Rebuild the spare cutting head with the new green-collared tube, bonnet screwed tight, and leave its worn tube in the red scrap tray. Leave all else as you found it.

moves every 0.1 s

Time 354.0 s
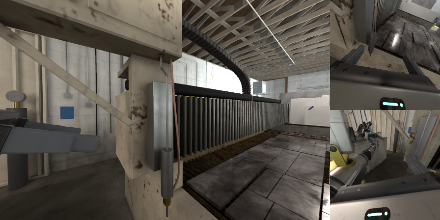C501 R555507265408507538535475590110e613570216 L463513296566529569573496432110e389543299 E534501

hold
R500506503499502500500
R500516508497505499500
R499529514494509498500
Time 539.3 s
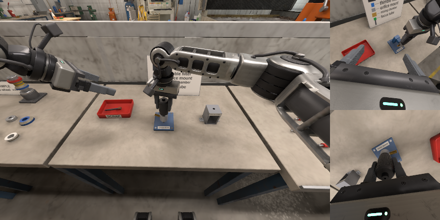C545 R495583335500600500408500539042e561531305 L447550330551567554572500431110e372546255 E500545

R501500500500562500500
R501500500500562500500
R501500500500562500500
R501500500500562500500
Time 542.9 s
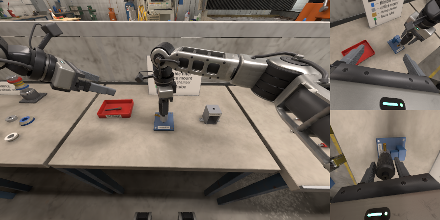C545 R496583335500600500472500596052e561531305 L447550330551567554572500431110e372546255 E500545

R500500500500438500500
R500500500500438500500
R500500500500438500500
R500500500500439500500
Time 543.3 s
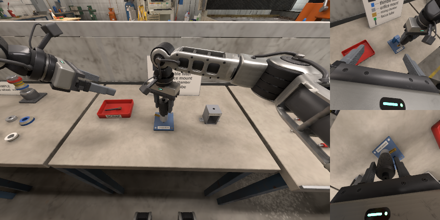C545 R495584335500600500412500548052e561531305 L447550330551567554572500431110e372546255 E500545

R500500500500439500500
R500500501500438500500
R500500501500442500500
R500500500500463500500
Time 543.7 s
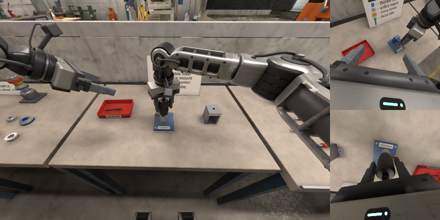C545 R495584335500600500412500453052e561531305 L447550330551567554572500431110e372546255 E500545

R500500500500490500460
R500500500500523500460
R500500500500548500460
R500500500500560500490
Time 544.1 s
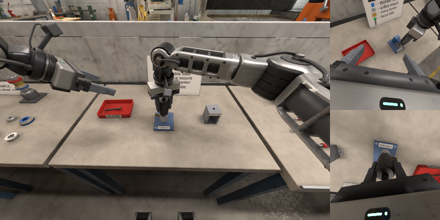C545 R495584335500600500404500473041e561531305 L447550330551567554572500431110e372546255 E500545

R500500500500562500490
R500500500500562500490
R501500500500561500500
R501500500500561500500
